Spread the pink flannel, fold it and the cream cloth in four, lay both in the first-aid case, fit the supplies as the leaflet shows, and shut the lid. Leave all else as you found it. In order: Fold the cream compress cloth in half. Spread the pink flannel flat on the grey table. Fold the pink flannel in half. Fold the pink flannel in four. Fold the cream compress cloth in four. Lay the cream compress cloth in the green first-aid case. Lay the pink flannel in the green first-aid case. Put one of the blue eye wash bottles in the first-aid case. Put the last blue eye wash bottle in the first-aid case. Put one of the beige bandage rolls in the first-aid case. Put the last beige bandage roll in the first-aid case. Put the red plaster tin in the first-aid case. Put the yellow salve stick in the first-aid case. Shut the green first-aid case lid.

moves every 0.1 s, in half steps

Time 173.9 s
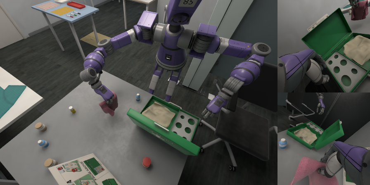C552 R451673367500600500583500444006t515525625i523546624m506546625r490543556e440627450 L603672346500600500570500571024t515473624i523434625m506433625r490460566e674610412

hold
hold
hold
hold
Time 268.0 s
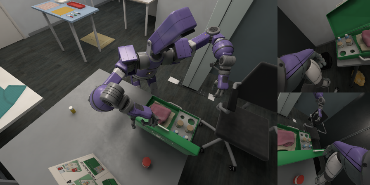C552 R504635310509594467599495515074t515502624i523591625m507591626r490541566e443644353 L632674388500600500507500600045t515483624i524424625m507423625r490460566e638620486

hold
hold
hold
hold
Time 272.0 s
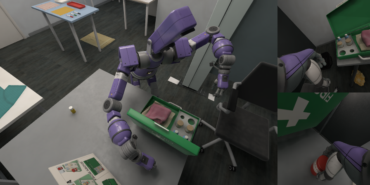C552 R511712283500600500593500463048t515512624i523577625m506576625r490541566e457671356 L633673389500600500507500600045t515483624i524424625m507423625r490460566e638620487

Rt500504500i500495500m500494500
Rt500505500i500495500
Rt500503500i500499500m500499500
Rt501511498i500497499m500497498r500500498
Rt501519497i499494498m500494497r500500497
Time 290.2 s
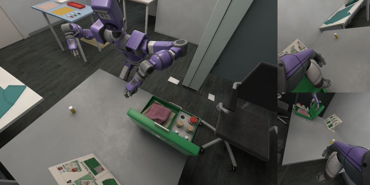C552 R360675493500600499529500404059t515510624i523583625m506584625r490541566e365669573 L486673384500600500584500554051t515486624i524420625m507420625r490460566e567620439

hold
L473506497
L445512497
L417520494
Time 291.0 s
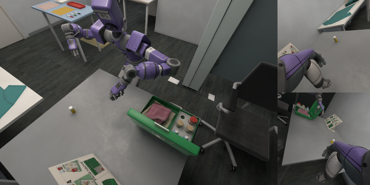C552 R360674492500600500529500404059t515510624i523583625m506584625r490541566e365669573 L462679382500600501584499554051t515486624i524420625m507420625r490460566e551643412

L388522492
L388524494498502500500
L386526494
L388524494
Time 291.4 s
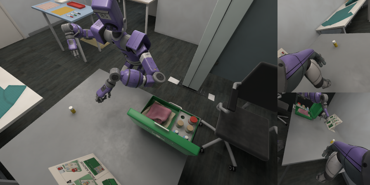C552 R360674492500600500529500404059t515510624i523583625m506584625r490541566e365668573 L435685380500600501585500553051t515486624i524420625m507420625r490460566e527659399

L388524494498502500500
L390524492
L390524492
L390526492500502502500
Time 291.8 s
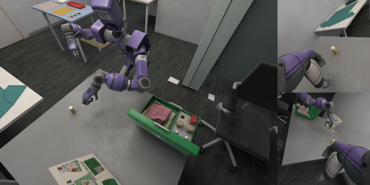C552 R360674492500600500529500404059t515510624i523583625m506584625r490541566e365668573 L411690378501600500585499553051t515486624i524420625m507420625r490460566e502665395

L390524492
L390526492e400498509
L390524492498502502500
L392524491
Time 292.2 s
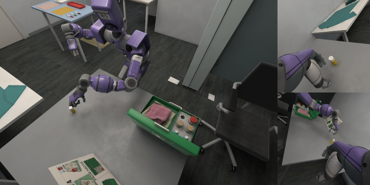C552 R360675492500600500529500404059t515510624i523583625m506584625r490541566e365668573 L390694377501600501585499552051t515486624i524420625m507420625r490460566e480666397

L396522491
L416520492
L441514493
L471508496
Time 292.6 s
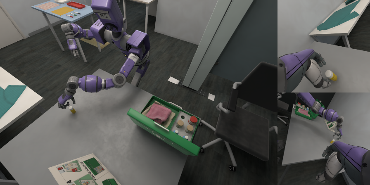C552 R360675492500600500529500404059t515510624i523583625m506584625r490541566e365668573 L369699376500600501586499551051t515486624i524420625m507420625r490460566e462663404

L492502497
hold
hold
hold
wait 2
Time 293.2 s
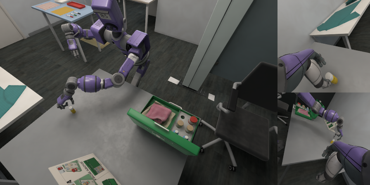C552 R360675492500600500529500404059t515510624i523583625m506584625r490541566e365669573 L367699375500600500586500551051t515486624i524420625m507420625r490460566e461663404

L504518498t500494500i500505500m500505500
L506534497
L506542497m500505500
L504544499t500496500i500505500m500505500
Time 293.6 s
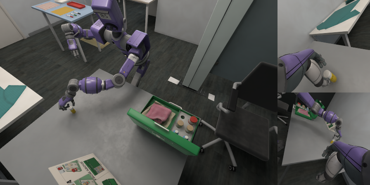C552 R360675492500600500529500404059t515510624i523583625m506584625r490541566e365669573 L368705375500600500586500551042t515481624i524424625m507425625r490460566e462666405

L502542500t500497500m500505500
L500534500t500497500i500504500m500505500
L500520500t500496500i500504500m500505500
Lt500496500i500504500m500505500
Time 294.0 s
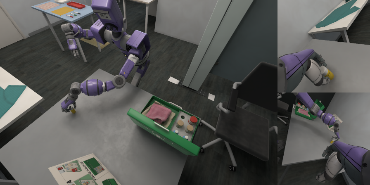C552 R360675492500600500529500404059t515510624i523583625m506584625r490541566e365669573 L368712375500600500586500551033t515478624i524429625m507431625r490460566e462669406

Lt500496500i500504500m500505500
Lt500496500i500504500m500505500
Lt500496500i500504500m500505500
Lt500501500i500504500m499500500
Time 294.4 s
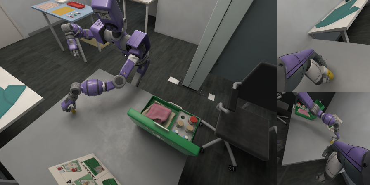C552 R360675492500600500529500404059t515510624i523583625m506584625r490541566e365669573 L368712375499600500586500551025t515474624i524434625m507435625r490460566e462669406

Li500504500
Li500504500
Li499505500
Lt500495499i499501499m500502499
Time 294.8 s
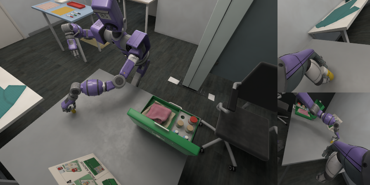C552 R360675492500600500529500404059t515510624i523583625m506584625r490541566e365669573 L369712375499600500586500551025t515476624i524438626m506435625r490460566e462669406

Lt501489498i499502499m500504499r500499498
Lr500500497
Lt501490498i499504499m500504499
L498500500t501490498i499506498m500505498r500500497
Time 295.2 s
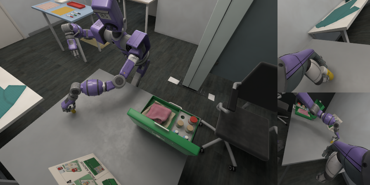C552 R360675492500600500529500404059t515510624i523583625m506584625r490541566e365669573 L369712375499600500586500551022t515473624i524437625m506436625r490460563e462669406

Lt501488497i499507498m500506497r500500497
Lm500506498
Lt501487497m500506498r500500497
L500500502
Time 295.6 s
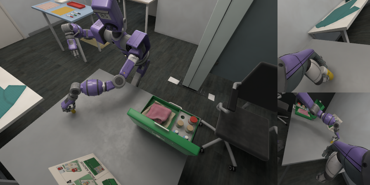C552 R360675492500600500529500404059t515510624i523583625m506584625r490541566e365669573 L368712375500600500586500551021t515473624i524438625m506437625r490460560e462669406

L500488502
L500468500r500499498
L514452498500498500500e516478482
L540452499500490498500
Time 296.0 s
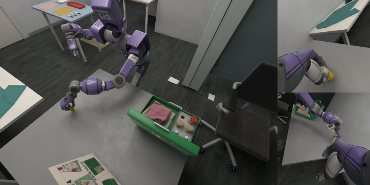C552 R360675492500600500529500404059t515510624i523583625m506584625r490541566e365669573 L369706375500600500586500552021t515473624i524438625m506437625r490459558e463667404

L568458499500484500500t500487497i499507498m500507498r500499498
L587466501500478500500
L597472500502476500500t501485496i499508498m500508497r500499499
L597474500502476500500t501483495
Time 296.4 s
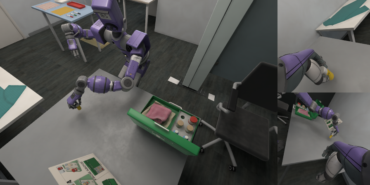C552 R360675492500600500529500404059t515510624i523583625m506584625r490541566e365669573 L384699375499600500578501562021t515473624i524438625m506437625r490458556e479668398

L597476500500476498500t501482494i498509497m500509496r500499500
L595476500500476498500t501482495
L581480500502478498500
L561484500502484500500
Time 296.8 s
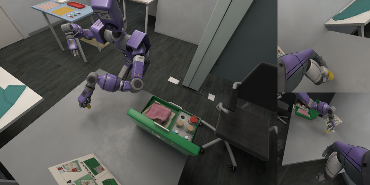C552 R360675492500600500529500404059t515510624i523583625m506584625r490541566e365669573 L404694375499600499566501575020t515473624i523438625m506437625r490457556e494668396

L536492499502490500500e530492496
L516496498t501484496i499507498m500507497
L504498499t501487497i500505499m500506498
L500500500500500498500
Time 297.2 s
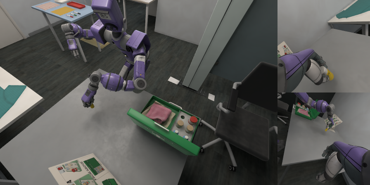C552 R360675492500600500529500404059t515510624i523583625m506584625r490541566e365669573 L411692375499600500561500579021t515473624i524438625m506437625r490457556e499667396

Li499506498
hold
hold
hold
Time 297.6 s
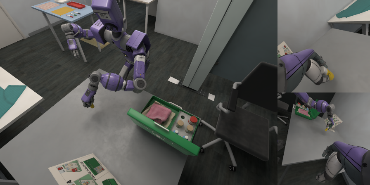C552 R360675492500600500529500404059t515510624i523583625m506584625r490541566e365669573 L411692375500600500561500579021t515473624i524438625m506437625r490457556e498667396

B498501503
B493506514
B485514530
B477521546
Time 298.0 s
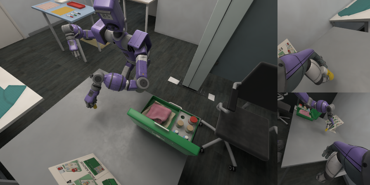C552 R364675489500600500533500406059t515510624i523583625m506584625r490541566e366669569 L420692373500600500558500582021t515473624i524438625m506437625r490457556e507667398

B471526557
B467529564
B464531570
B464531570
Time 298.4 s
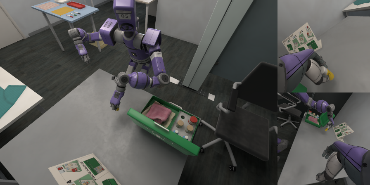C552 R390675473500600500550500413059t515510624i523583625m506584625r490541566e376668553 L465692370500600500542500591021t515473624i524438625m506437625r490457556e546667411

B467529566
B472525556
B477520546
B484514532
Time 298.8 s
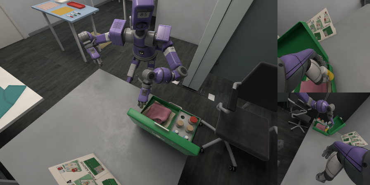C552 R415674464500600500564500423059t515510624i523583625m506584625r490541566e387668539 L507692375500600500525500597021t515473624i524438625m506437625r490457556e579667429

B493507515
hold
hold
hold
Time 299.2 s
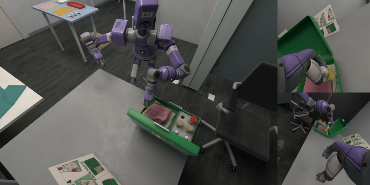C552 R419675463500600500566500425059t515510624i523583625m506584625r490541566e389669538 L513692377500600500523500597021t515473624i524438625m506437625r490457556e584667432

hold
hold
hold
L524500495500498500500
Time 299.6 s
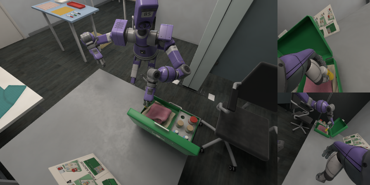C552 R418675463500600500566500425059t515510624i523583625m506584625r490541566e389669538 L513692377500600500523500597021t515473624i524438625m506437625r490457556e584667432

L553500489500494500500i499505499m499507497
L581500484500492500500
L600500479500490500500
L606502479500490500500
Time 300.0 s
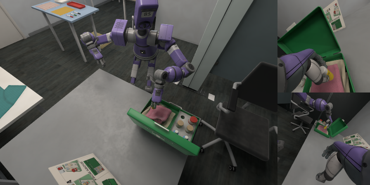C552 R418675463500600500566500425059t515510624i523583625m506584625r490541566e389669538 L529692373500600500517500598021t515473624i524438626m506437625r490457556e594666437

L608500478500490500500
L612500478500488500500t501488497i499506498e562472541
L608500478500488500500t501487497e551476538
L612500478500488500500t501488497e545478537
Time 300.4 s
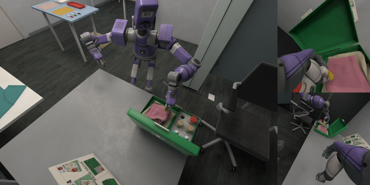C552 R418675463500600499566500425059t515510624i523583625m506584625r490541566e389669538 L552692369500600500509500600021t515473624i524438625m506437625r490457556e606661446

L612502478500490500500t501487497e539480535
L608500478500490498500t501485496i499507498m500508497e532480530
L602500481500490498500t501483495m500509496e525482525
L579500484500492500500t501482495i499508497e518486518
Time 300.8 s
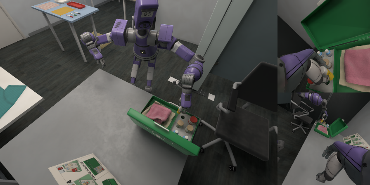C552 R418675463500600499566500425059t515510624i523583625m506584625r490541566e389669538 L573693364500600500503500600020t515473624i524438625m506437625r490457556e614657452

L559500489500494500500t501485496i499507498m500508497
L531500494t501483495m500509496
Lt500488497i499505498m500506497
hold
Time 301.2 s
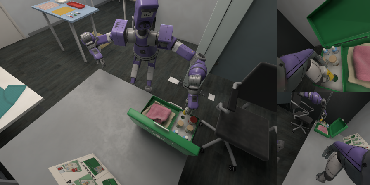C552 R418674463500600500566500425059t515510624i523583625m506584625r490541566e389669538 L584693362500600500499500600020t515473624i524438625m506437625r490457556e615656454

hold
Li499505499
hold
hold
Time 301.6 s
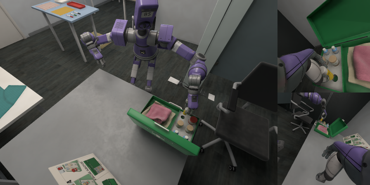C552 R418675463500600500566500425059t515510624i523583625m506584625r490541566e389669538 L584693362500600500499500600021t515473624i524438625m506437625r490457556e615656454

L499518496
L501536492
L501544494
L499540496
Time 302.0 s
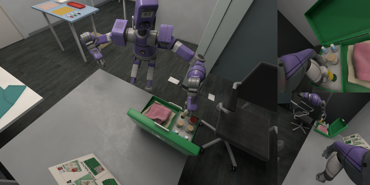C552 R418675463500600500566500425059t515510624i523583625m506584625r490541566e389669538 L584698361500600500499500600021t515473624i524438625m506437625r490457556e615658454

L500536498
L500534498
L500532500
L500530500
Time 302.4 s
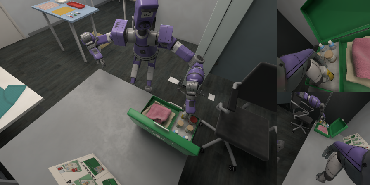C552 R418675463500600500566500425059t515510624i523583625m506584625r490541566e389669538 L584706361500600500499500600021t515473624i524438625m506437625r490457556e614661454

L498528500
L498524500
L498514500
hold
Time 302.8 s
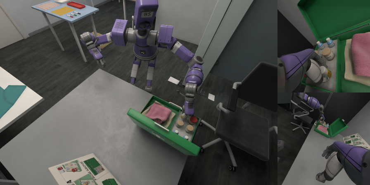C552 R418675463500600500566500425059t515510624i523583625m506584625r490541566e389669538 L583711361500600500499500600021t515473624i524438625m506437625r490457556e613662454

Lt501487497i499506498m500507498
L500502500t500488497
hold
Li499505498
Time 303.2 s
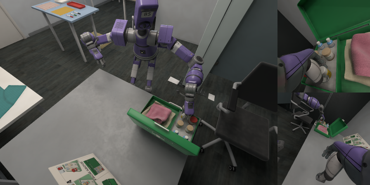C552 R418675463500600500566500425059t515510624i523583625m506584625r490541566e389669538 L583711361500600500499500600020t515473624i524438625m506437625r490457556e613662454

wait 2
Lt500494499i499502500m500503499
L500502500t500501500i500500501m500501500
Li500499500m500499500
Lt500501500i500499500m500498500
Lt500502500i500498500m500497500
Lt500503500i500497500m500497500
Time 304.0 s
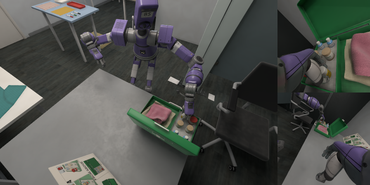C552 R418675463500600500566500425059t515510624i523583625m506584625r490541566e389669538 L583711361500600500499500600025t515475625i524436625m506435625r490457556e613662454

Lt500508500i500489500m500491500r500502504
Lt500512500i500485500m500487500r500501505
Lt500514500i500483500m500484500r500501505
Lt500509500i499489500r500501506
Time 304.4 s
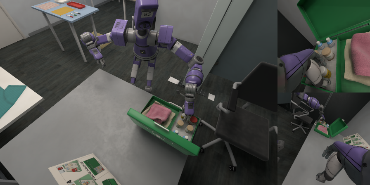C552 R418675463500600500566500425059t515510624i523583625m506584625r490541566e389669538 L583711361500600500499500600050t515487625i524422626m506422625r490458560e613662454

hold
Lr500501504
Li500499500
hold
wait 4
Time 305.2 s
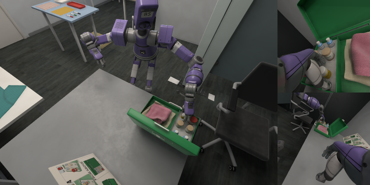C552 R418675463500600500566500425059t515510624i523583625m506584625r490541566e389669538 L583711361500600500499500600060t515491625i524416626m506416625r490460566e613662454

L500486500
L500462500
L496438501
L488424500498502500500
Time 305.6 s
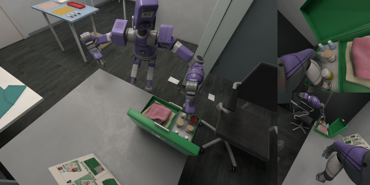C552 R418675463500600500566500425059t515510624i523583625m506584625r490541566e389669538 L583704361500600500499500600060t515491625i524416626m506416625r490460566e614660454

L468422500496508502500
L438432502493516505500
L413440501489524505500e490490483
L405444500487526506500
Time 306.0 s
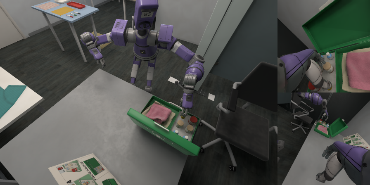C552 R418674463500600500566500425059t515510624i523583625m506584625r490541566e389669538 L571689361497600495510506599060t515491625i524416626m506416625r490460566e613658451

L405446502487526508500
L405448502489526507500
L404448502487526508500
L405448500487526508500
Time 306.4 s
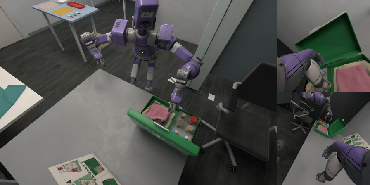C552 R418675463500600500566500425059t515510624i523583625m506584625r490541566e389669538 L550677361490599486528516595060t515491625i524416626m506416625r490460566e607658445

L407450500487526506500
L407448500487526506500
L407450502489526507500
L405448502489526507500
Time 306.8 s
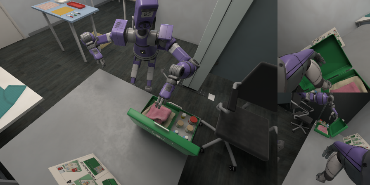C552 R418675463500600500566500425059t515510624i523583625m506584625r490541566e389669538 L530666361483596480545526585060t515491625i524416626m506416625r490460566e598658438

L405448500487526508500e453486464
L407448500487526506500e451486466
L407448500487526506500e445488467
L405448500487526508500
